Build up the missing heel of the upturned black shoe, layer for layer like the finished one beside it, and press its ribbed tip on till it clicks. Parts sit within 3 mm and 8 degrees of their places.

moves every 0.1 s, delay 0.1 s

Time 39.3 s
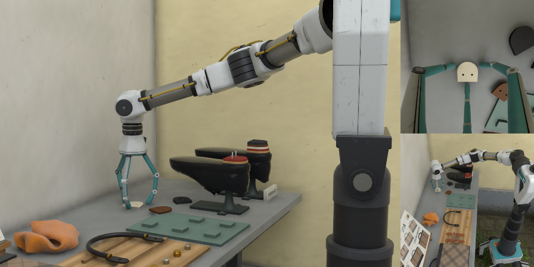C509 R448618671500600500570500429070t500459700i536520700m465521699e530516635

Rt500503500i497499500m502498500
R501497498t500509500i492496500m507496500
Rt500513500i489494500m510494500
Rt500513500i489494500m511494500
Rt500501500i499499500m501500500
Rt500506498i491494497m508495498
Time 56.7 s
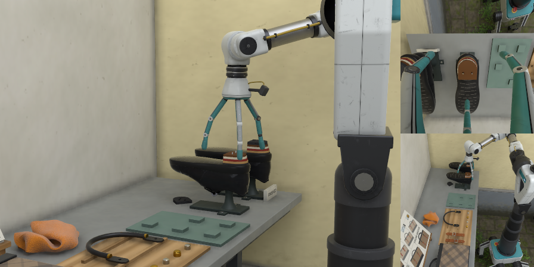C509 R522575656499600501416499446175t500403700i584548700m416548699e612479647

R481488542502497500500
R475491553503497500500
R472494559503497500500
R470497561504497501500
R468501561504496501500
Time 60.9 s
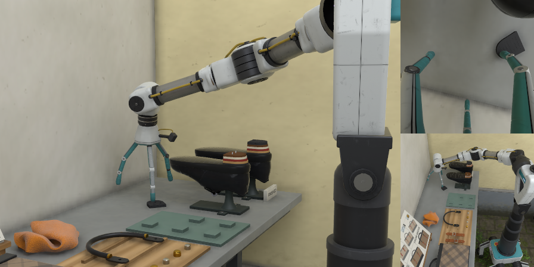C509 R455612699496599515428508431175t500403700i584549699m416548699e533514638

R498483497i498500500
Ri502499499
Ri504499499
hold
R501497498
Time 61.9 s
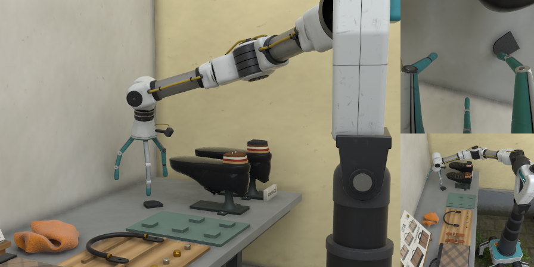C509 R454608697496599517428509431161t500413700i575543700m425543700e534512639

R506494485497497499500t500511500i490494500m510494500
R506495483496497498500t500511500i490494500m510494500
R507495481495496498500t500511500i490494500m510494500
R507496479494495498500t500511500i490494500m510494500
R507498478494495498500t500511500i490494500m510494500
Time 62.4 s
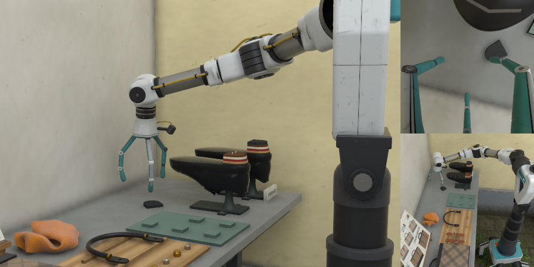C509 R456606691497599511432507427123t500432700i559534700m441534700e538511642

R507498479494495498500t500511500i490494500m510494500
R507498480495496498500t500511500i490494500m510494500
R506498481495496499500t500511500i490494500m510494500
R506499483496496499500t500512500i490494500m510494500
R506499485497497499500t500512500i490495500m510494500
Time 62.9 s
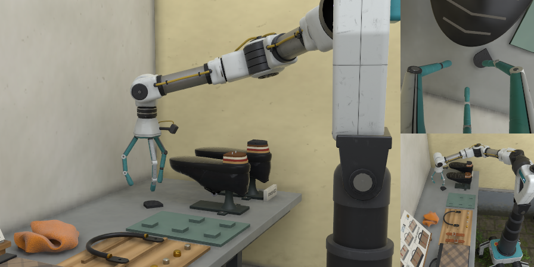C509 R458606683499600504437502423085t500450700i542524700m457524700e541511643

R505499487497498499500t500505499i493497499m507497499
R504498488498498500500t500517496i478487495m522488495
R503498491t500503500i497498500m503498500
R503498494499499500500t500498501i505503501m495502501
hold
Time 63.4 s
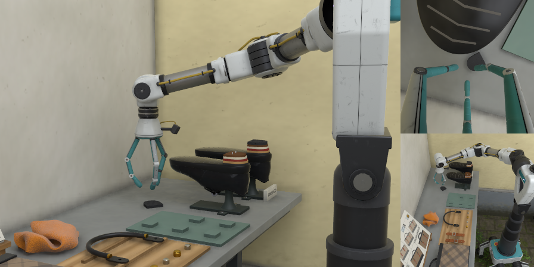C509 R460607678500600501439500421052t500465699i527515698m473516698e544511644

hold
hold
hold
Ri500500501
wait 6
R504505491
R506512483
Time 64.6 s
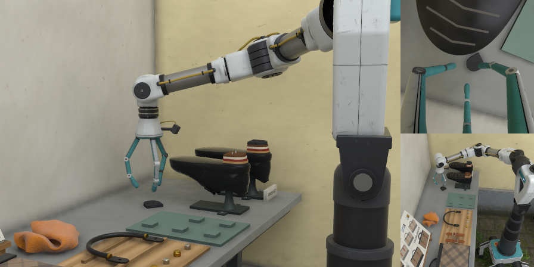C509 R460607678500600500439500420065t500461699i533520700m466519699e544511644

R508519479
R507522481e503507499
R505521487
R503516493
R501509497
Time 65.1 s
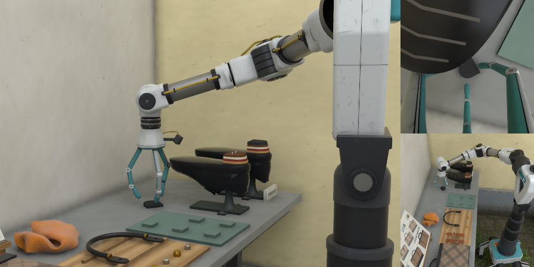C509 R462614672500600500439500420065t500461699i533520700m466519699e546513644

hold
hold
hold
hold
Rt500505501i495497500m504498501
Rt500511501i490494500m509495501
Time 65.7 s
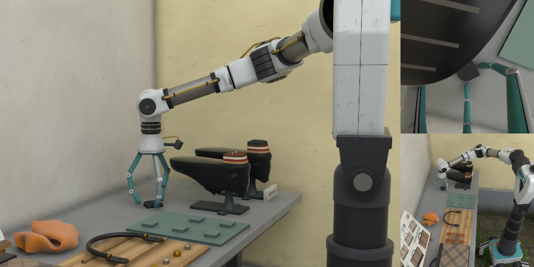C509 R462617671500600500439500420065t500461699i533519700m466519699e546514644

Rt500512500i489494500m510495500
Rt500513500i489493500m511494500
Rt500505498i495497498m505497498
Rt500507497i490494496m510494497
hold
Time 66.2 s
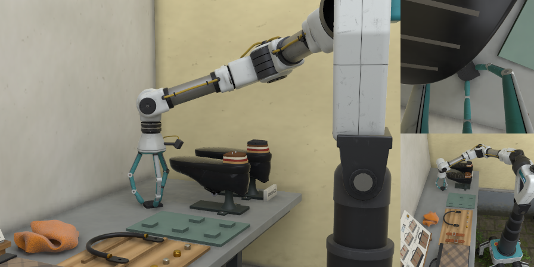C509 R462616671500600500439500420046t500472700i525515700m474515700e546514644

Rt500507499i490494498m509495498
Rt500507499i491495498m509495498
Rt500508498i489494497m510494497
Rt500509498i488493497m512493497
Rt500510497i486492496m513492496
R501499499t500511497i485491496m515492496
R501492500500502500500t500512497i484490495m516491495
R500482502500506500500t500514497i482489495m517490495
R498466511501517500500t500515496i481489494m519489494
R496453519501529500500i480488493
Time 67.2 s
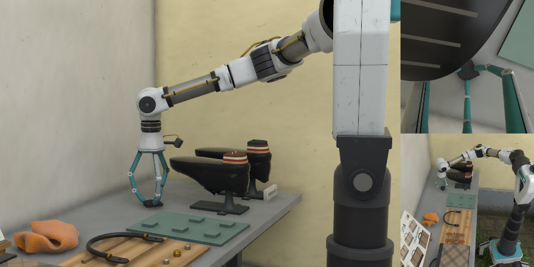C509 R462616671500600500439500421040t500475699i523513699m477514699e546513644

R497444525500539500500
R500442526500545500500
R507442523500548500500
R514443518500550500500e510479508
R523447510500550500500e522479511
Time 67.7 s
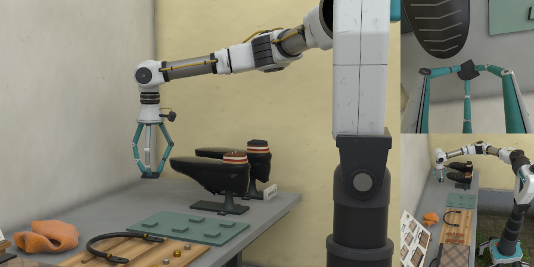C509 R461594681500600500407500464040t500475699i523514699m477514699e547506646

R530451503500550500500e531481512
R538459494500550499500e541483512
R543466487499550499500e547484511
R546474480499550500500
R548479475499550500500
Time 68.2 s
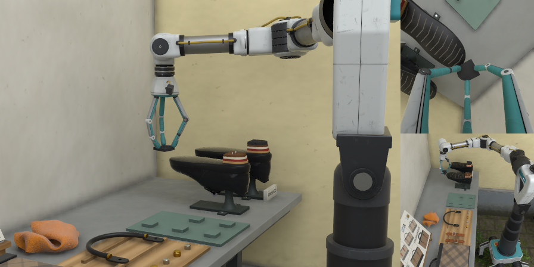C509 R474575683500600501406500535040t500475699i523514699m477514699e562497652

R550485470499550500500
R552489467499550500500
R554494464499549499500
R554497462499548499500
R549499464499541499500
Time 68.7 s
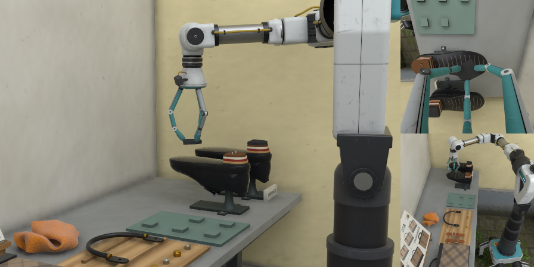C509 R494569671499600500453499588040t500475699i523514699m477514699e586490654

R540499470499532500500
R526500480499520500500
hold
hold
R501499498
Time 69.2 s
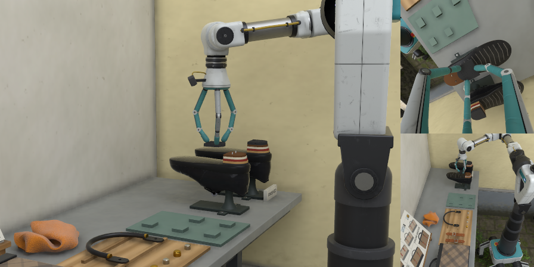C509 R509569660499600500494500600040t500475699i523514699m477514699e600484651

hold
hold
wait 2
R511499495
R522499492
R532499489500501500500e528489492
